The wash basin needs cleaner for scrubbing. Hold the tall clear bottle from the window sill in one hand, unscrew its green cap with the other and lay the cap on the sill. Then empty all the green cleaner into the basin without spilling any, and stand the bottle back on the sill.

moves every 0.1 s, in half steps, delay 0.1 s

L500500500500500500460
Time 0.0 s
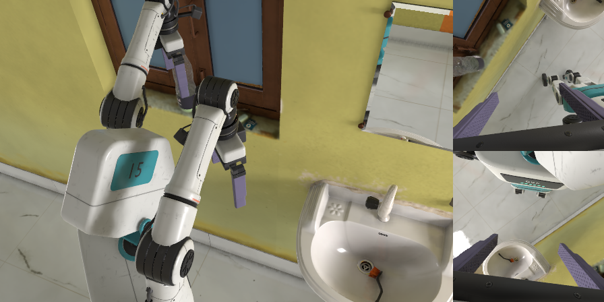C549 R484698396500600500462500593128e459667335 L448698488500600500538500407128e425667426

L497500508502498498460
L495502520502494496460e512504505
L491506543507490492460
L487508569511484487460
L480510587513480481462e500502534
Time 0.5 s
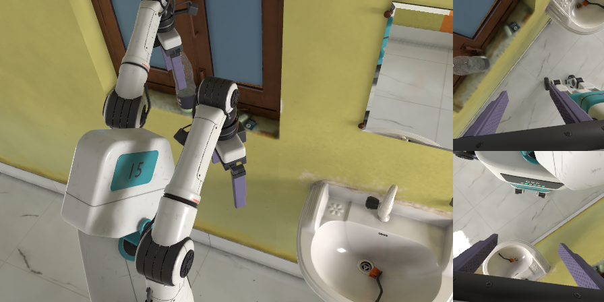C549 R484698396500600500462500593128e459667335 L446699497506600505545502411065e426667429

L475512602516476479500e501504540
L476512609518474479500e503506544
L476510611518474479500e501506546
L476510611518474479500e501508548
L474510610518472479500e499510548
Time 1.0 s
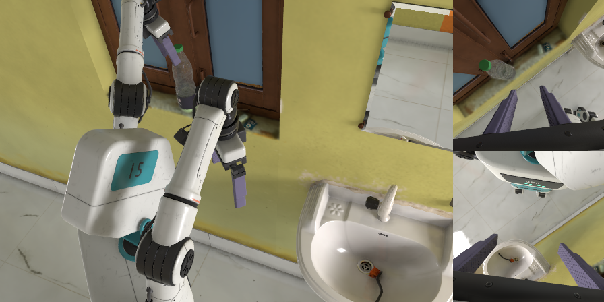C549 R484698396500600500462500593128e459667335 L439702526522595522565503424048e426669443

L475510604518474479500e501514546
L477508595515478481500
L483506573513482485500
L489504547511488491500e509510521
L494502524506494496500e515510513
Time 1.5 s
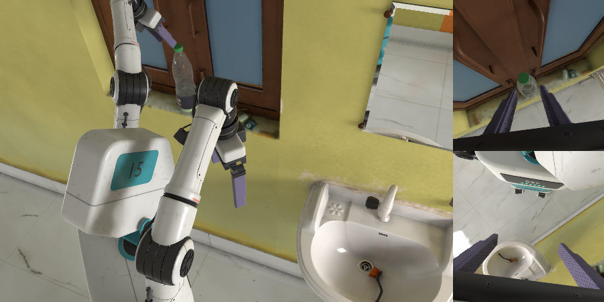C549 R484698396500600500462500593128e459667335 L434704549531587538578500438048e426672454

L501500508
L502500502
hold
hold
L502504502
L506510506
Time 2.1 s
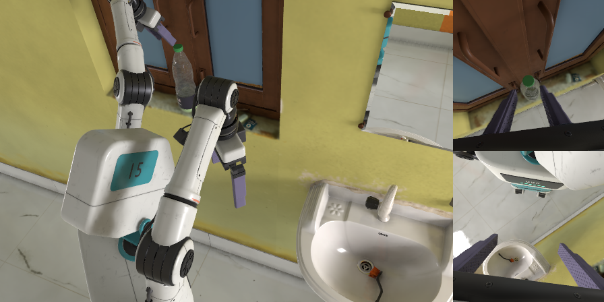C549 R484698396500600500462500593128e459667335 L434704550530587539579500438048e427673454

L511522513
L517534519
L518544523
L518546525500498500500
L517540521
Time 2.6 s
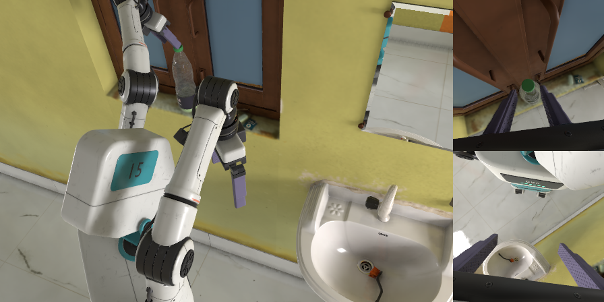C549 R484698396500600500462500593128e459667335 L438713554530587539579500438048e430676457

L513532515
L507520511
L504512506
hold
hold
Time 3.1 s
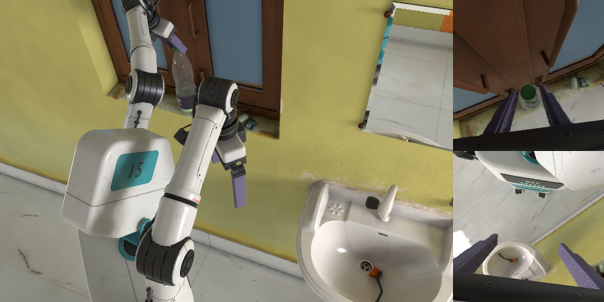C549 R484698396500600500462500593128e459667335 L440719558530587540579500439048e432677459

L500500500500500500495
hold
hold
hold
L500500500500500500495
hold
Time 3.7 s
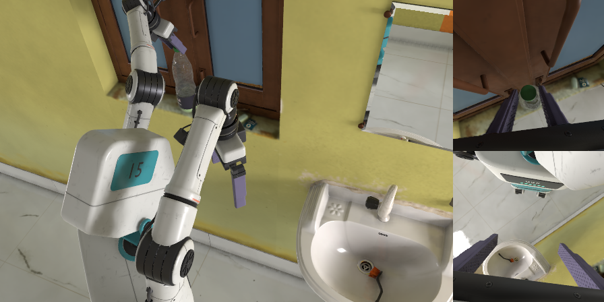C549 R484698396500600500462500593128e459667335 L440719558530587540579500439038e432677459

L500500500500500500495
hold
L500498500500500500495
hold
L500500500500500500495
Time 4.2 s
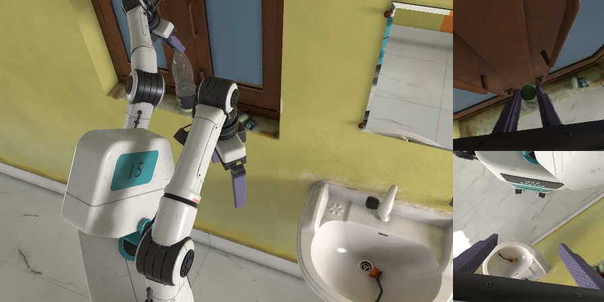C549 R484698396500600500462500593128e459667335 L440719558530587539579500439031e432677459

hold
hold
hold
R500512506504504504472 L498494498
R499526514507512511500e526498478 L496490498
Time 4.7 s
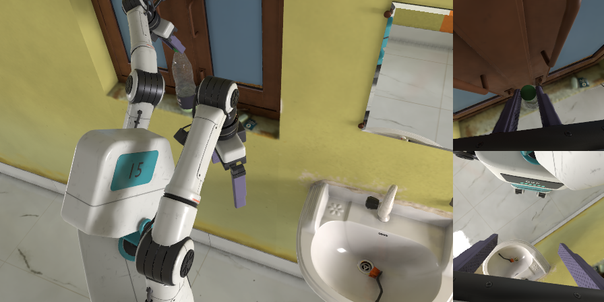C549 R484698396500600501463499593128e459667335 L440719558530587539579500439031e432677459

R498546526515520519500e547498463 L493482489
R499566538520528525500e560502452 L485480479
R499580548526534532500e574510443 L477478460
R498588554530538536500e589520438 L470482444
R500590556529542538500e597532437 L467488428
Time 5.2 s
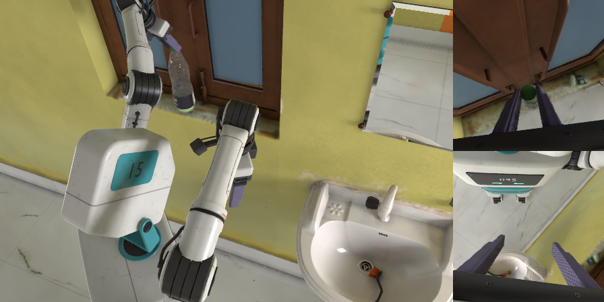C549 R484715406480596520489478597100e477669322 L436715552530587540579500439031e431674452

R502590556530542536500e598544441 L466494419e513484433
R502588558532542536500e588550448 L472500420498506500500e522494443
R502586558531540538500e571548459 L483508427498510500500e525502456
R502586558531540538500 L502518436498518500500e521502461
R500586560530542536500 L520528445498526502500e520506471
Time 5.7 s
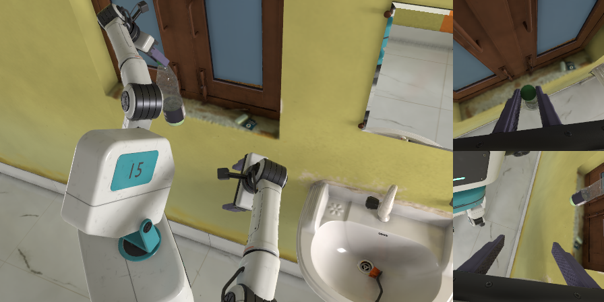C549 R484740422464575555537457583100e498682310 L429715531533586538576500435031e436672436

R492584560528540536500 L533536452500532502500e523510482
R486582561528540534500 L543542457500536500500
R480582561528540534500 L547542457498538500500
R476580558528538534500 L543540455498538500500
R476578554526536532500 L541540457500536500500
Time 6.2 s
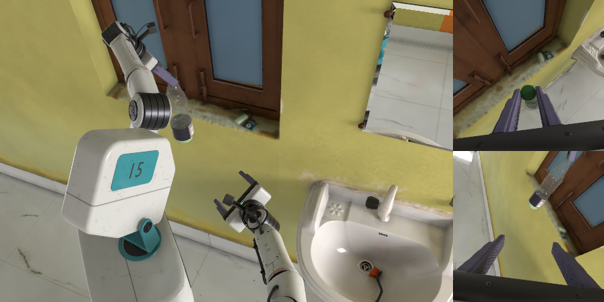C549 R481760437468548582573458553100e513698314 L438725519542587527554500416031e440673432

R476574552524534530500 L541540459500534498500
R476572552524534530500e532694556 L541538461500534500500
R476574552526534530500e504706556 L539538461498534500500
R478576553526536532500 L539538459498536500500e499498492
R478576553526536532500 L541540455500536498500e499498492
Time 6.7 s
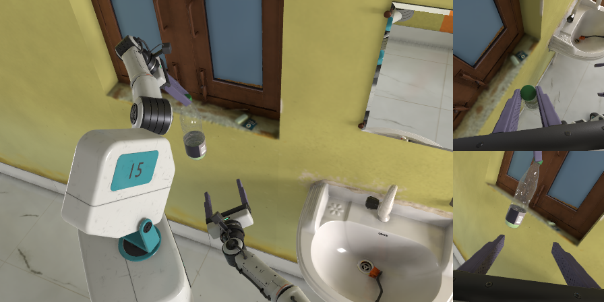C549 R474783453490518598596477514100e523757331 L451737507549587510521500402031e441673428

R479570545524534530500 L541540455500536500500e505500492
R482558535520528523500 L541542455500538500500
R486542525513518515500 L541542455500538500500
R493524516507510509500 L541542457500536500500
R498510506 L539542457498536500500
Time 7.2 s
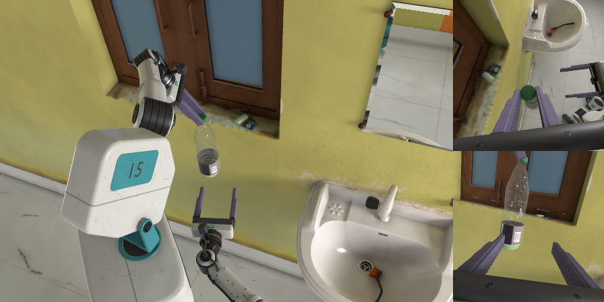C549 R469797462512501599599498488100e508787337 L461748496549587495488500401031e442674427

L539540455498536500500
L535536460500534498500e508506503
L530530468500528498500e506504502
L520520477500518500500e506504502
L511512487500510500500
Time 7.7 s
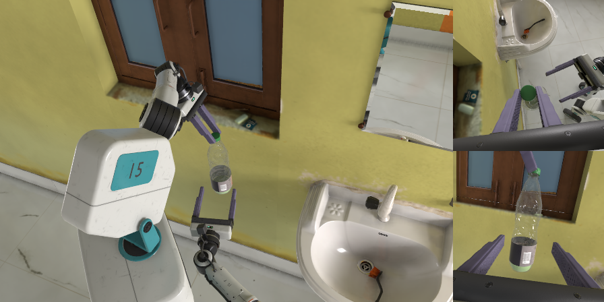C549 R469798463514500599599500486100e506789337 L472759484545587478456500410031e446677428

L504504494
L500500498500502500500
hold
hold
R501500510
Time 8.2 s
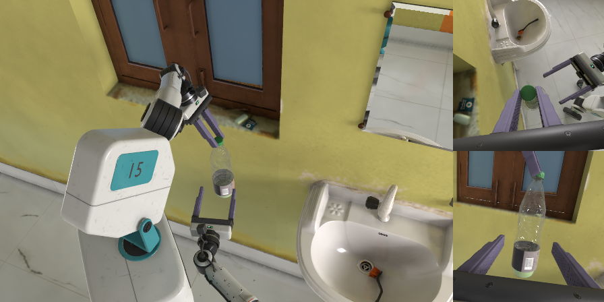C549 R469798463514500599599500486100e506789337 L472760483544587477453500412031e447677428

R504500526
R507500547
R509500565
R509500575
R511500577
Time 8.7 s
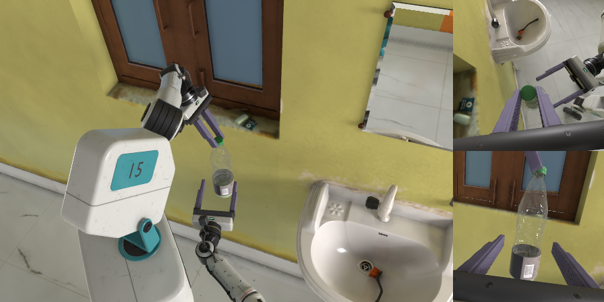C549 R471798473514500599599500486100e503788344 L472760483544587477453500412031e447677428

R509500569
R508500557
R505500538
R504500524
R503500512
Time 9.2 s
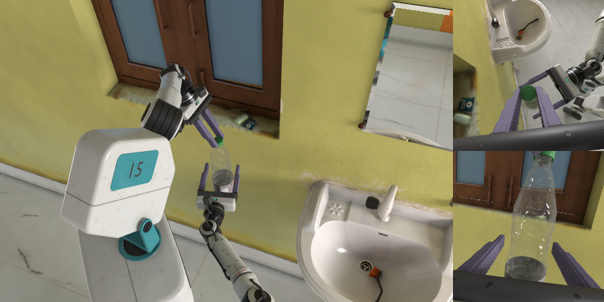C549 R473798490514500599599500486100e496786356 L472760483544587477453500412031e447677428

R500500506
hold
hold
R500500498500500500496
hold
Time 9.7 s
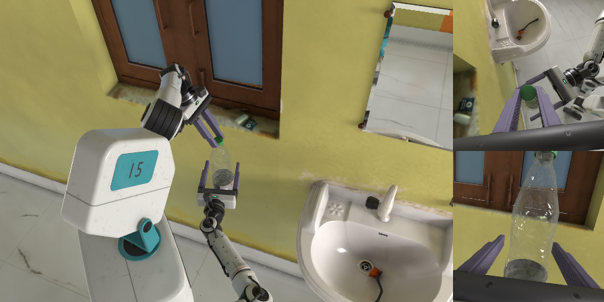C549 R473798492514500599599500486100e495786358 L472760483544587477453500412031e446677428

hold
hold
R500500500500500500496
hold
R500500500500500500496
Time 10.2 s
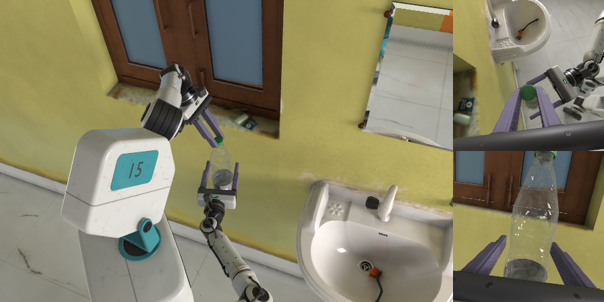C549 R473798492514500599599500486092e495786358 L472760483544587477453500412031e446677428

hold
R500500500500500500496
hold
R500500500500500500496
hold
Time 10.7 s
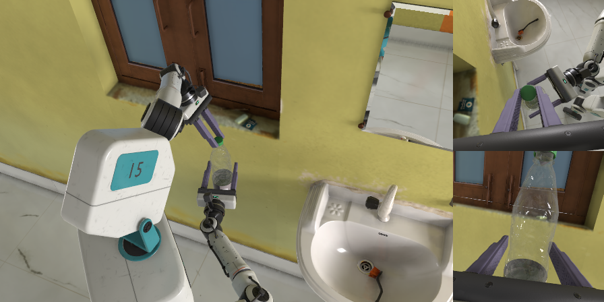C549 R473798492514500599599500486080e495786358 L472760483544587477453500412031e446677428

R500500500500500500496
hold
R500500500500500500496
hold
R500500500500500500496
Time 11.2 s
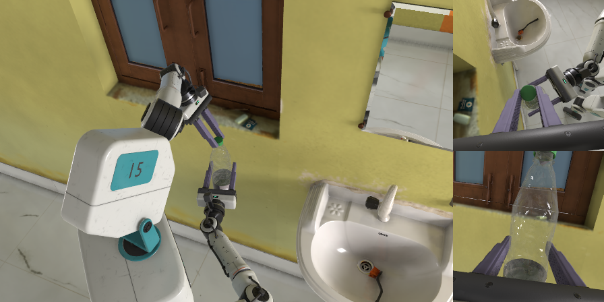C549 R473798492514500599599500486072e495786358 L472760483544587477453500412031e447677428

hold
hold
hold
R500500500500500500496 L500500500500500500527
hold
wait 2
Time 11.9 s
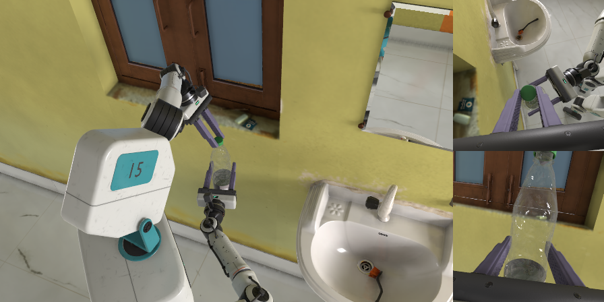C549 R473798492514500599599500486070e495786358 L472760483544587477453500412052e447677428

hold
hold
L500500500502506498500
R504498496498500498500 L500500500508516495500
R510498495497500492500 L500500500517532491500
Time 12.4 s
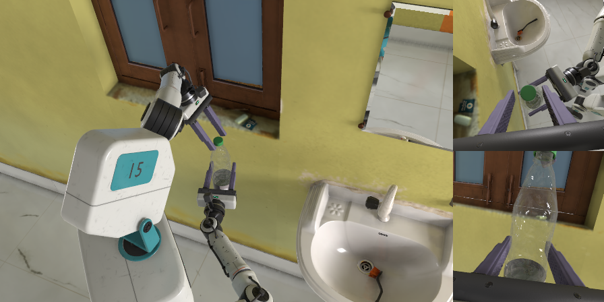C549 R474798491514501599599499486070e496785358 L473760483544587477448503415058e446676428

R517500491493500487500 L500500498527552486500
R523500490491500483500 L500500500535570480500e470482506
R525498486491500481500 L500500500542582477500
R527496486489500481500 L500500500546590477500e478488504
R527494486489500479500 L500500500548590475500e496498500
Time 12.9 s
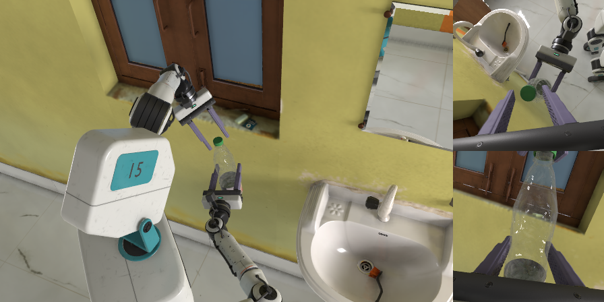C549 R479798488514507599598483487070e503778356 L472760483544587476412537472058e439673430

R529496486489500479500 L500500500548590475500e500500498
R527494486489500481500 L500500500546590475500e504502498
R525490486489500481500 L500498500546590475500e498500500
R527490486489500479500 L500500500548590475500e500500498
R525490488489500479500 L498500500548592475500e500500500
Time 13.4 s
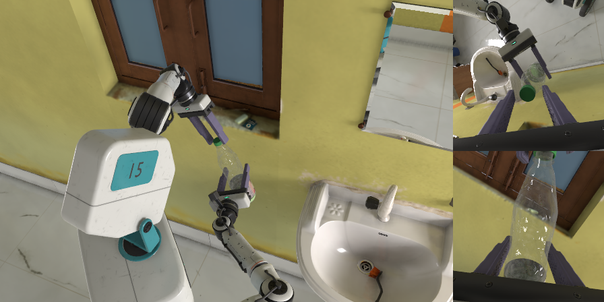C549 R486796485516513598593465489070e509769355 L473760483545586477432550554058e439673429

R521490489491500483500 L498500500546592477500e498498502
R517492493493500487500 L500500500546590477500e500500500
R510494495497500492500 L500500500546590475500e498498500
R504496496498500496500 L500500498546590475500e500500500
L500500500546592475500e500500500
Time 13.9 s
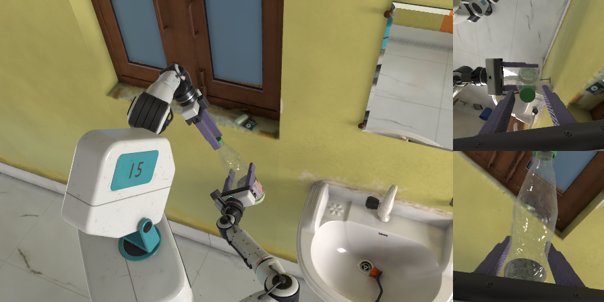C549 R491794482518517597588453492070e513760354 L472760483544587477512520597058e439673429

L500500500544586477500e500500500
L500500500539576481500
L500500500529558484500
R500500500 L500498500519536489500
L500500500510518495500
